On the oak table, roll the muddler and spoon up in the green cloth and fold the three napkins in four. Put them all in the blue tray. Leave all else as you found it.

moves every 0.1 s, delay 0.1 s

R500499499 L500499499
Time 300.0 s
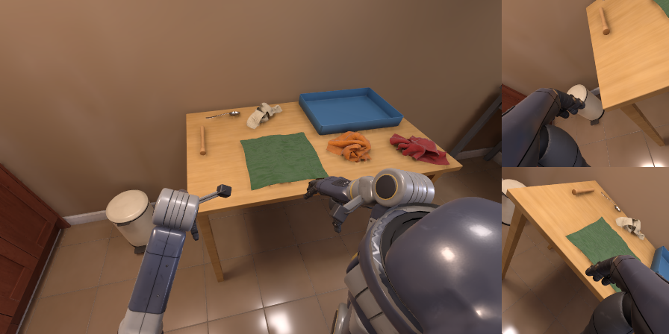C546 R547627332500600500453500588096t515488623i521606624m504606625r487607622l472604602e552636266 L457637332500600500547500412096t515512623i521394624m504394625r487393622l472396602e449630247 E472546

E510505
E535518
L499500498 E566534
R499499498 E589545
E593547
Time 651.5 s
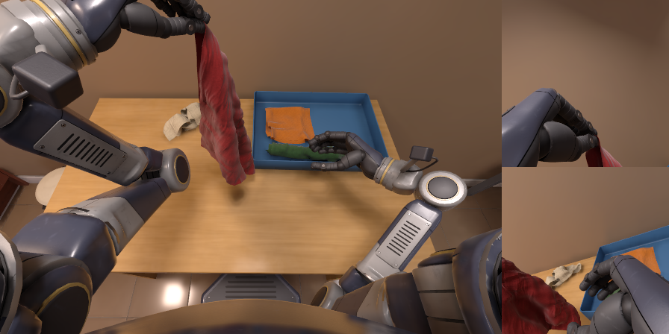C560 R538610323407536507507500600044t515517624i521577625m504577625r488578622l472580609e542631241 L481540329558561553475576440000t518457625i522448626m505455625r487453622l472451610e454602305 E500560

R485497504500504501500l500499500e484496495 L486497510500485503500
R485497503500504501500e486496494 L487497511500485503500
R485497503500503501500e484495495 L488497510500485503500
R486497503500503501500e484495496 L489498510500485503500
R486497503500504500500i500499500r500499500 L490498509500486503500
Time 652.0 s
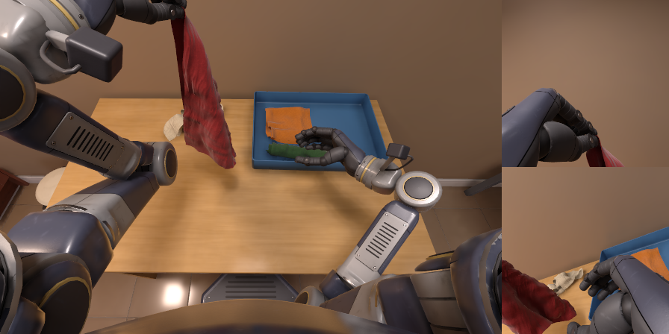C560 R529609326407534513514500599044t515517624i521577625m504577625r488578622l472579609e532629239 L473539336537564567489575435000t518457625i522448626m505455625r487453622l472451610e448599308 E500560

R486498502500503500500m500499500 L490498509500487503500
R486497502501503501500 L490498509499487503500
R486498502501503501500 L491498509499486503500
R485498501500503500500i500499500l500499500 L492497509499485503500
R485498501500503500500 L491497510498484503500
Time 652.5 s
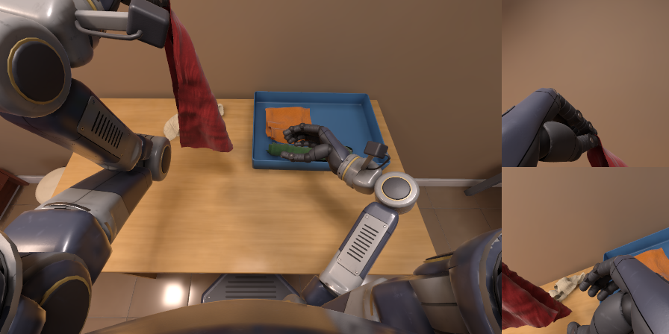C560 R521608328408534519520500598044t515517624i521576625m504576625r488577622l472579609e523626236 L467538342515567573502574432000t518457625i522448626m505456624r487453622l472451610e446595310 E500560

R484498502500504501500e481489492 L491497510498484502500
R483498502500504501500 L491498510498484502500
R483498501501503501500r500499500 L491497510497483503500
R484498501501503501500t500501500m500499500 L491497510497483502500
R485498501500503500500 L492497510498485502500e503493503
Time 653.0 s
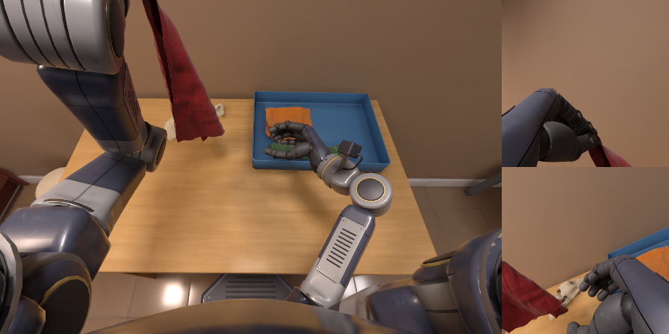C560 R512607329409532525527500596043t515517624i521575625m504576625r488577622l472578609e514620230 L460537348488571570521571432000t518457625i522448626m505456624r487453622l472451610e445589313 E500560

R486498501500503500500 L493498510498486502500e510496501
R486498501500503501500i500499500l500499500 L493498509497486502500e512497501
R487498501500503501500 L494498508497487501500e509497502
R489499500r500499500 L494498507498489501500e508497501
R490499500501502500500t499501500e489490496 L495498506499490501500e507498501
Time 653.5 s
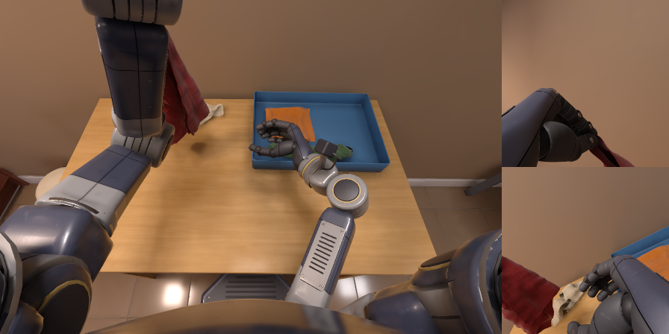C560 R504606331410531530532500595042t516518624i521574625m504575625r488576622l472577609e508614224 L455536354469573560536568436000t518457625i522448626m505456624r487453622l472451610e449586314 E500560

R492498500e487488498 L496498505499492501500e505498501
R495499500500501500500e492492499 L497499503499495501500e506500500
L499499501499497500500
R499500499
hold
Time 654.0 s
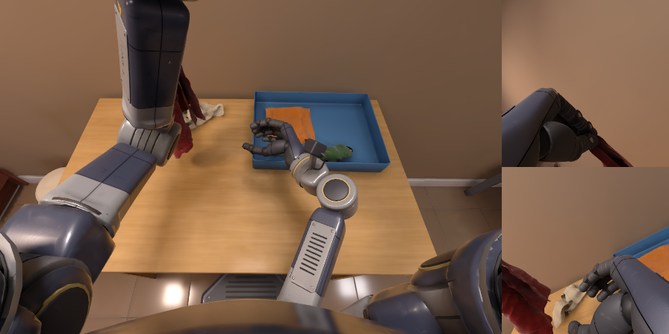C560 R501606332411531532534500594041t515519624i521574625m504575625r488575622l472577609e503609223 L453536356462575555543567439000t518457625i522448626m505457624r487453622l472451610e453585315 E500560

hold
hold
hold
hold
R502500499
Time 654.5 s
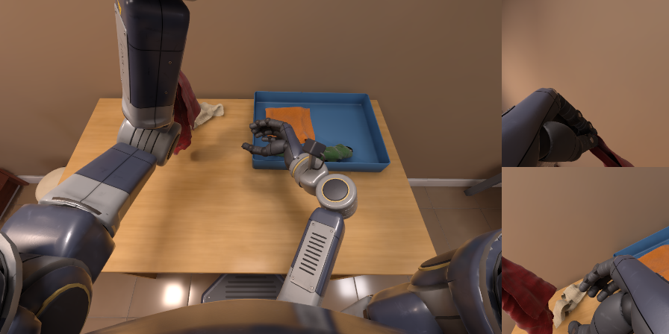C560 R501606332411531532534500594041t515519624i521574625m504575625r488575622l472577609e503609223 L453536356462574555543567439000t518457625i522448626m505457624r487453622l472451610e453585315 E500560

L501499499
hold
hold
hold
hold
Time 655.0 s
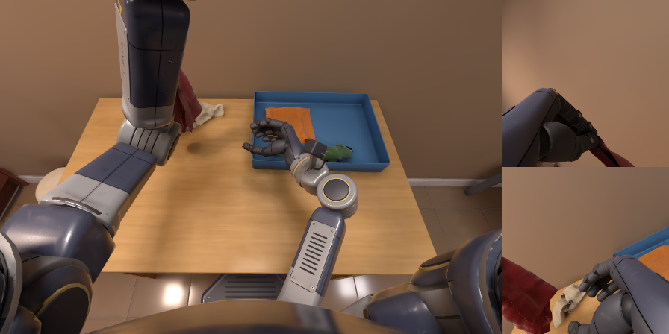C560 R501606332411531532534500594041t515519624i521574625m504575625r488575622l472577609e503610223 L453536356462574555543567439000t518457625i522448626m505457624r487453622l472451610e453585315 E500560

hold
hold
hold
hold
hold
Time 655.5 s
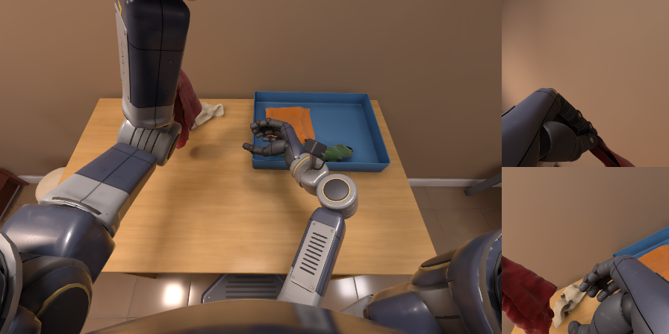C560 R501606332411531532534500594041t515519624i521574625m504575625r488575622l472577609e503610223 L453536356462574555543567439000t518457625i522448626m505457624r487453622l472451610e453585315 E500560

hold
hold
hold
hold
hold
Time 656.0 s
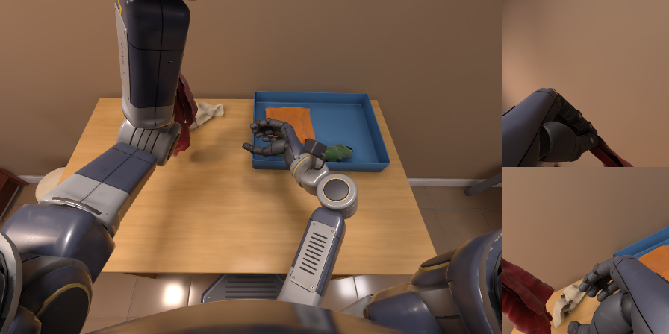C560 R501606332411531532534500594041t515519624i521574625m504575625r488575622l472577609e503610223 L453536356462574555543567439000t518457625i522448626m505457624r487453622l472451610e453585315 E500560

hold
hold
hold
hold
hold
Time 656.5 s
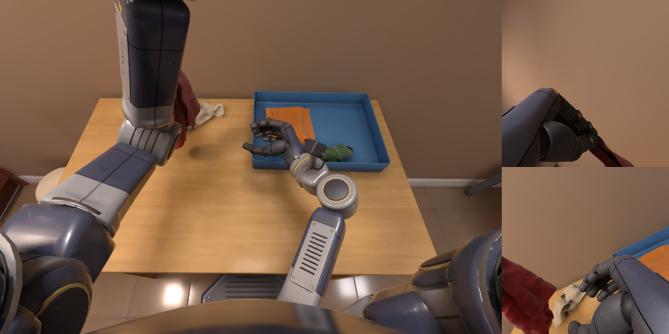C560 R501606332411531532534500594041t515519624i521574625m504575625r488575622l472577609e503610223 L453536356462574555543567439000t518457625i522448626m505457624r487453622l472451610e453585315 E500560

hold
hold
hold
hold
hold
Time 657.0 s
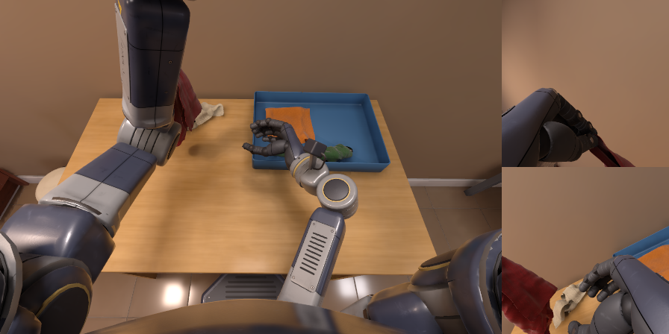C560 R501606332411531532534500594041t515519624i521574625m504575625r488575622l472577609e503610223 L453536356462574555543567439000t518457625i522448626m505457624r487453622l472451610e453585315 E500560

hold
hold
hold
hold
hold
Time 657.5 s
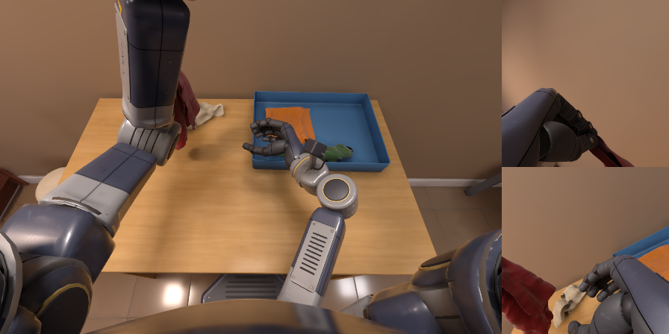C560 R501606332411531532534500594041t515519624i521574625m504575625r488575622l472577609e503610223 L453536356462574555543567439000t518457625i522448626m505457624r487453622l472451610e453585315 E500560

hold
hold
hold
R495501500500500501500i500499500r500499500l500499500e495495500
R489502501t501505500i500497500m500499500e491491500
R484504503501499501500t501500500i500499500m500500501l500499500e491492500
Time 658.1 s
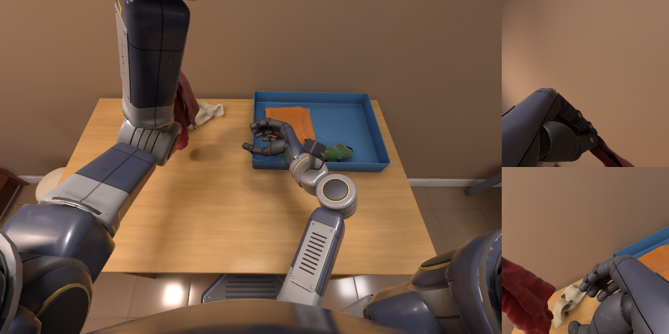C560 R500606332410531532534500594041t515519624i521574625m504575625r488575622l472577609e503609223 L453536356462574555543567439000t518457625i522448626m505457624r487453622l472451610e453585315 E500560

R481505504t501505500i500497500m500498500r500499500l500499500e490490501
R478505504500499501500t500499500i500501500e490489500
R477505504500499501500i499500500l500499500e489487501
R478505505501499501500t499499500i500501500m500499500e491489502
R479505505501499501500t500501500i500499500r499499500l500499500
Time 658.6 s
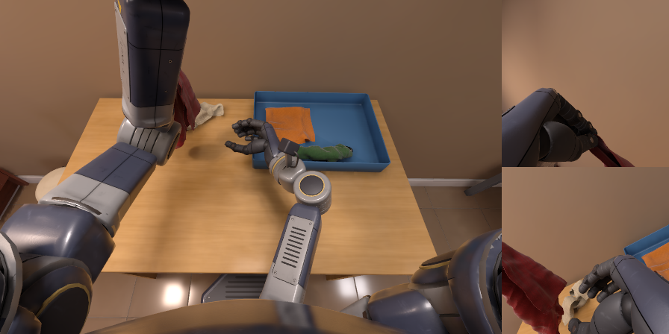C560 R489609334409529530532500595036t515521624i521572625m504573625r488574622l472576609e497602222 L453536356462574555543567439000t518457625i522448626m505457624r487453622l472451610e453585315 E500560

R481504504500500501500t500501500m500499500
R482503504l500499500e500500499
R482503504500501501500m500499500e496495500
R482503504501502501500i500499500r500499500l500499500e488484501
R482503505501503501500t500501500e484478502
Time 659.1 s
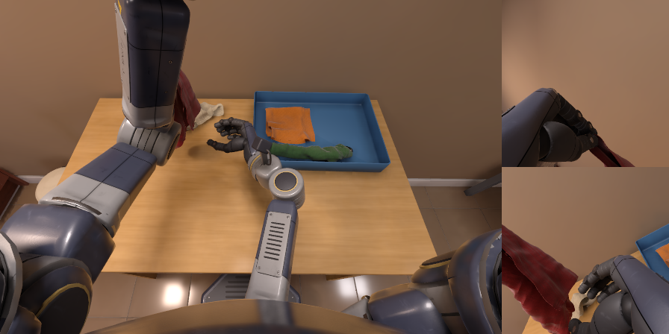C560 R478612338409527530532500595035t515522624i521571625m504572625r487573622l473575609e495600222 L453536356462574555543567439000t518457625i522448626m505457624r487453622l472451610e453585315 E500560

R483503505500504500500r500499500l500499500e486479503
R485502504500504500500t500505499i500497499m500498499e490484501
R488501503500503501500t499500500i500499500m500499500r500499500l500499500e493487501
R492501502500502501500t500504500i500498500m500499500e495491502
R495501501500502500500t500499501i500501501e497495501
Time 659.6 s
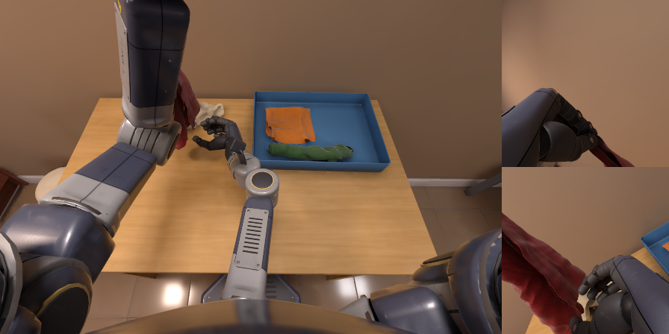C560 R469613341410526536538500593030t515524624i521569625m504570625r487572622l473574609e489590223 L453536356462575555543567439000t518457625i522448626m505457624r487453622l472451610e453585315 E500560

R498500500i500501500
hold
Rt500499500
hold
hold
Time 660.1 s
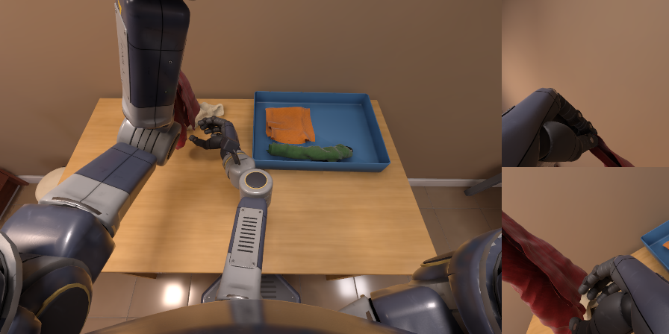C560 R467614342411526538539500592032t515524625i521570625m504570625r487571622l473573609e488589223 L453536356462575555543567439000t518457625i522448626m505457624r487453622l472451610e453585315 E500560

R499500501501501500500l500499500
R497502503501502500500t500501500m500499500r500499500e503507500
R496503505500503500500e504508500
R496503506500505500500t500502500m499500500l500499500e503506501
R496502506500505500500t500501500i500499500m500499500e503505501
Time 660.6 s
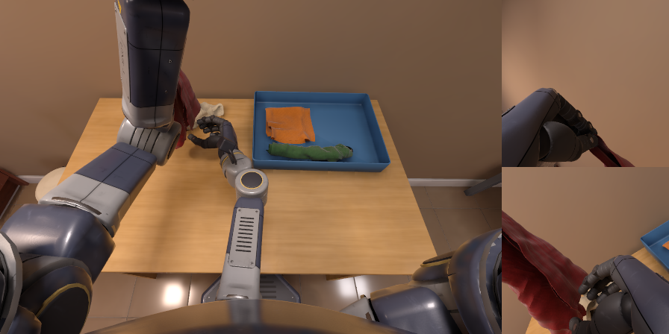C560 R466614343412526540542500591031t515524625i521570625m504570625r487570622l473573609e489591223 L453536356462575555543567439000t518457625i522448626m505457624r487453622l472451610e453585315 E500560

R497501506500504500500t500501500i500499500m500500501r500499500e502505502
R498500506500504501500m500499500e501504503
R499500506500504500500t500501500r500497500l500497500e501504503
R500499506500504500500i500499500r500499500l500499500e501503504
R500498506500503500500i500501500r500499500l500498500e500502504
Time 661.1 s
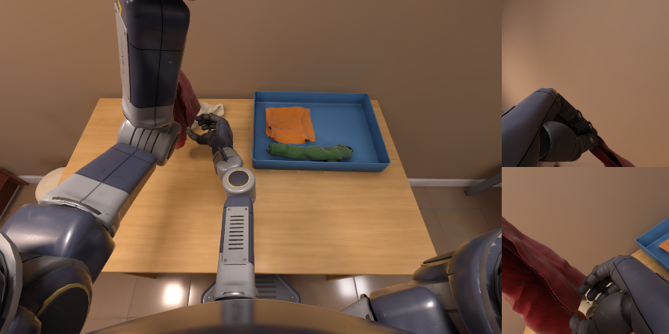C560 R464615348416526548549500587029t515525625i521569625m504569625r487569622l473571609e491593223 L453536356462574555543567439000t518457625i522448626m505457624r487453622l472451610e453585315 E500560

R500499505500503500500i500499500m500499500l499500500e498500505
R500499504500503500500t500501500i500501500m501500500r500499500l500499500
R500498503t500505499i500498500m500499500r500496500l500496500
R500499502500501500500t500501500m500499500r500500499l501500500
Rr500501500l500501500
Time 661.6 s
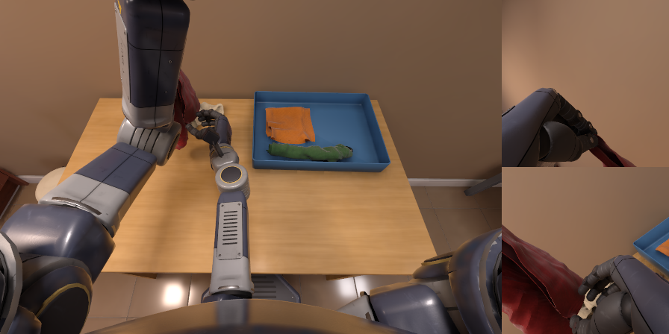C560 R463615351419526552554500584027t515527625i521569625m504568625r487567622l473569609e490593225 L453536356462574555543567439000t518457625i522448626m505457624r487453622l472451610e453585315 E500560

hold
hold
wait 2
R502499499
hold
hold
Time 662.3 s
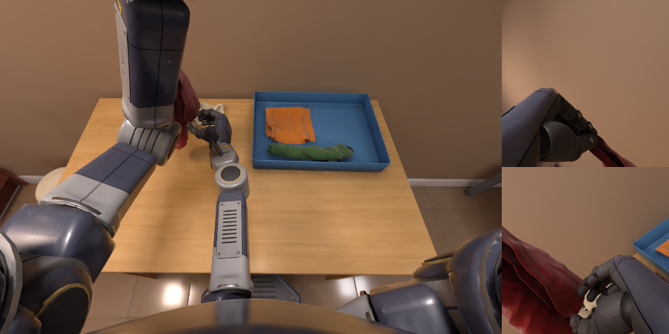C560 R464615352419526552554500584025t515527625i521567625m504567625r487568622l473570609e490593225 L453536356462574555543567439000t518457625i522448626m505457624r487453622l472451610e453585315 E500560

hold
R500499499501501500500t500499500
R498499498
R497498498500502500500
R496497498
R495498498500502500500
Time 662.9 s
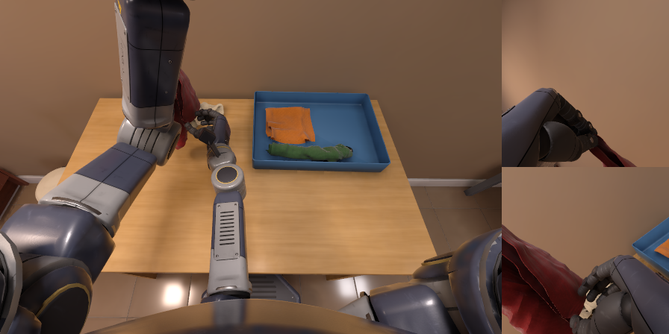C560 R463615351420526554556500583026t515526625i521567625m504567625r487568622l473570609e490593225 L453536356462574555543567439000t518457625i522448626m505457624r487453622l472451610e453585315 E500560

R495498498500503501500t500499500i500501500m500501500r500501500l500501500
R497498498
R499498499500501500500
hold
hold
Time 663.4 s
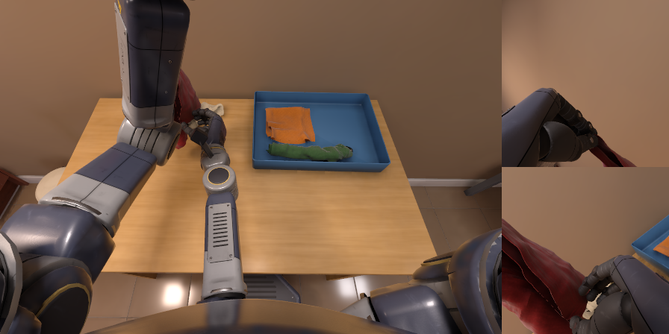C560 R460614351422526557559500581028t515525625i521568625m504568625r487569622l473571609e489591224 L453536356462574555543567439000t518457625i522448626m505457624r487453622l472451610e453585315 E500560

hold
R501496499i500501500m500501500r500501500l500501500
R501492499t500499500l500502500
R501489500i500501500m500501500
R500487500t500498500i500502500m500502500r500502500
R500486500e496492501
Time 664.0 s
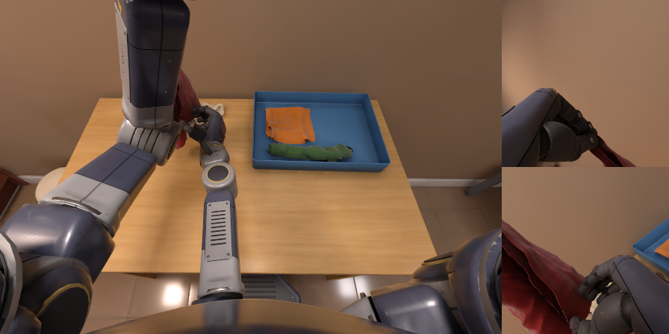C560 R460611352422526557559500581029t515525625i521569625m504569625r487570622l473572609e487588224 L453536356462574555543567439000t518457625i522448626m505457624r487453622l472451610e453585315 E500560

R501487500t500498500l500501500e499498501
R501489500i500501500e500500501
R501492499e500501501
R501496499
hold
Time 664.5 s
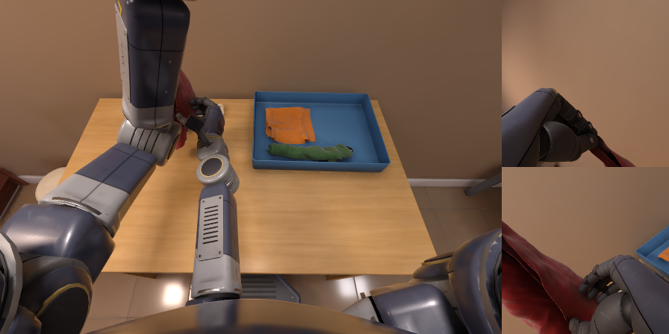C560 R460605352422526557559500581033t515523625i521571625m504571625r487571622l473573609e486586224 L453536356462574555543567439000t518457625i522448626m505457624r487453622l472451610e453585315 E500560

hold
hold
R504503497502498503500m500501500r500501500l500501500
R508506495505497507500t500499500i500501500
R512508493507496509500m500501500l500501500
R514510491507495511500t500498500i500501500m500501500r500501500l500501500
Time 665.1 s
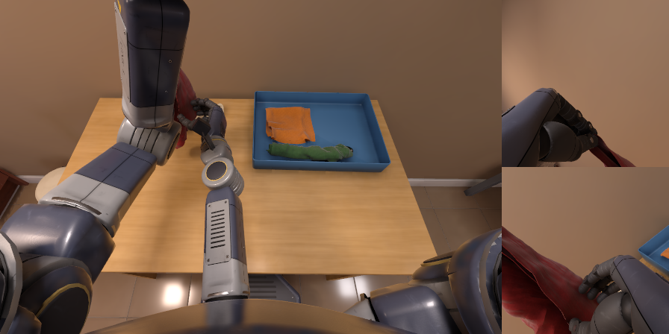C560 R462606351419520556557500582034t515522625i521572625m504572625r487572622l473574609e492595223 L453536356462575555543567439000t518457625i522448626m505457624r487453622l472451610e453585315 E500560

R514510491508495512500
R513511491508495513500i500501500m500501500r500501500l500501500
R511512491507495512500
R510511492506496511500
R508509493505498509500
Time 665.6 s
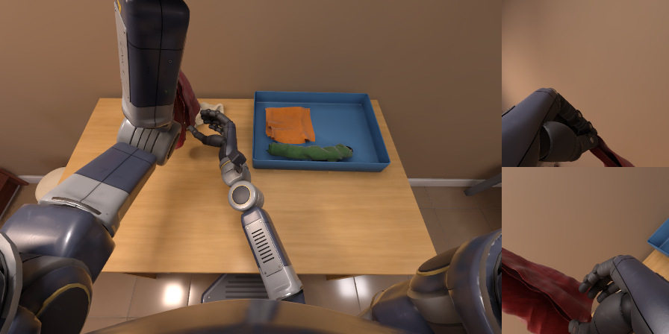C560 R468611347413494549549500587037t514521625i521573625m504573625r487573622l473575609e528626228 L453536356462575555543567439000t518457625i522448626m505457624r487453622l472451610e453585315 E500560

R505507494504499507500
R501505494503502505500
R499504493502505504500
R498503492502507504500
R498503493503509503500
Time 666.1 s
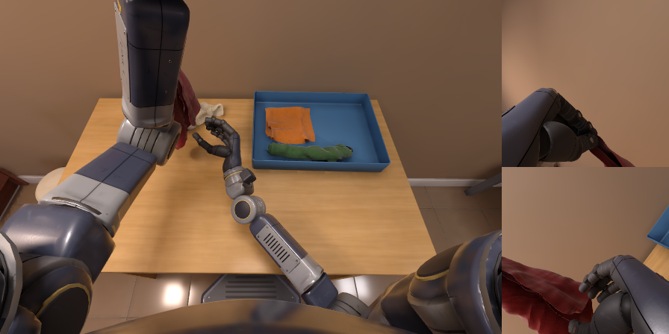C560 R470615344416479549551500586037t514521625i521573625m504573625r487573622l473575609e546631236 L453536356462574555543567439000t518457625i522448626m505457624r487453622l472451610e453585315 E500560

R497503494503511503500
R498502495502512503500
R497502494502512502500
R497502495502512502500
R497501495502511502500
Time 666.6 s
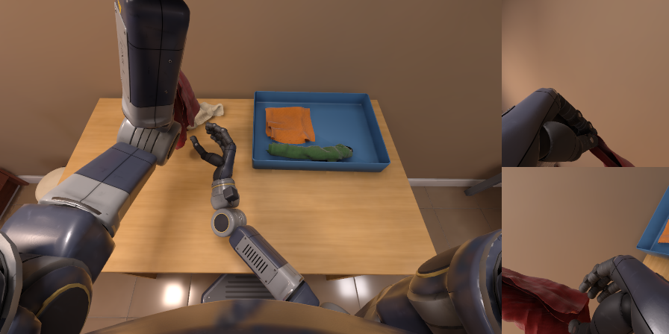C560 R469616341429472565567500574037t514521625i521573625m504573625r487573622l473575609e536629231 L453536356462574555543567439000t518457625i522448626m505457624r487453622l472451610e453585315 E500560

R498500496501510502500
R499500497501507501500
R499500498501504500500
R500500498500502500500
hold
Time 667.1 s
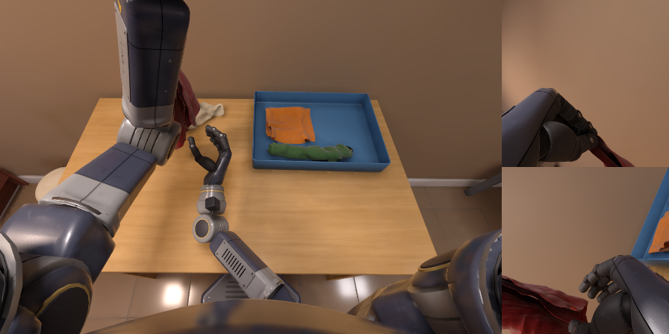C560 R468617340441469574578499562037t514521625i521573625m504573625r487573622l473575609e526626230 L453536356462574555543567439000t518457625i522448626m505457624r487453622l472451610e453585315 E500560

hold
hold
hold
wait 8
R500498502
R499496505t501500500i500499500
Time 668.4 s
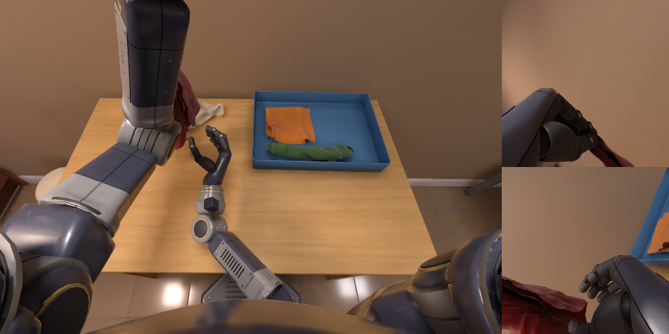C560 R468617340441469575579500562037t514521625i521573625m504573625r487573622l473575609e526626230 L453536356462574555543567439000t518457625i522448626m505457624r487453622l472451610e453585315 E500560

R499495507
R499495508t500501500m500499500r500499499l500499500
R499496508
R498497507
R498497507
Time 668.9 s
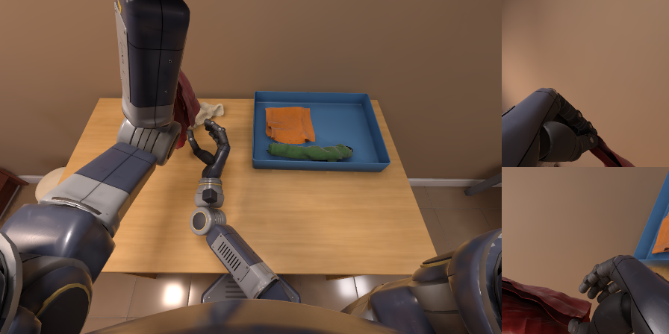C560 R467615345441469575579500562036t515521625i521572625m504572625r487573621l473575609e522625232 L453536356462574555543567439000t518457625i522448626m505457624r487453622l472451610e453585315 E500560

R498498507t500501500r500499500
R497498507i500499500m500499500
R497498508r500497500l499497500
R498499507t500506499i500497500m500498500r500495500l499494500
R498499505t500501500i500499500m501500500r500498500l500497500
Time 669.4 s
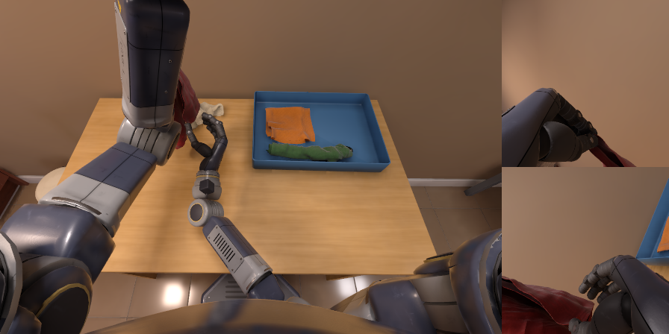C560 R465614350441469575579500562034t515522625i521572625m504571625r487571621l473574609e518623235 L453536356462574555543567439000t518457625i522448626m505457624r487453622l472451610e453585315 E500560

R499499504m500499500r500501500l500501500
R500499502
R500499500
hold
hold
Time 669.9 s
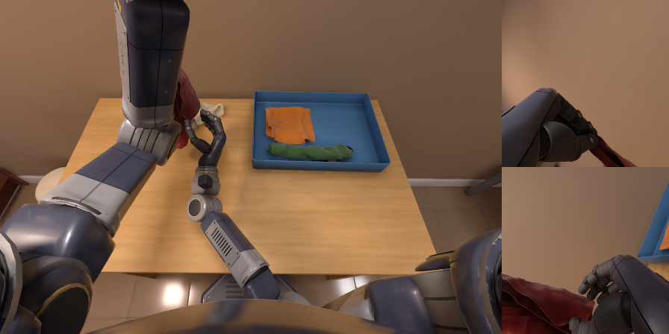C560 R464614352441469575579500562032t515523624i521571625m504570625r487570621l472572609e516622237 L453536356462574555543567439000t518457625i522448626m505457624r487453622l472451610e453585315 E500560

hold
R501499497m500501500r500501500l500501500e503501502
R501500494t500499500
R502500492
R502500490i500501500m500501500r500501500l500501500
